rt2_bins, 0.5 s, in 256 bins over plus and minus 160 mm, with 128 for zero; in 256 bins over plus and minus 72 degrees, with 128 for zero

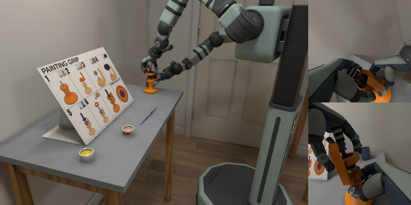R 531 207 842, -25 87 -41, 95 30 5, 25, tips 13 20 104, 18 58 105, 3 57 105, -10 56 102. L 530 209 913, 0 -17 -99, -100 -6 0, 59, tips 13 -4 104, 20 -75 106, 5 -75 105, -8 -34 56. Base. Camera -244 1151 1258, 57 -72 -40, -78 -62 0

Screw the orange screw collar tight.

0 128 128 128 128 128 128 224 128 128 128 128 128 128 128 128 128 128 128 128 129 129 128 128 128 126 101 128 124 128 128 131 128 128 134 128 128 128 128 128 128 128
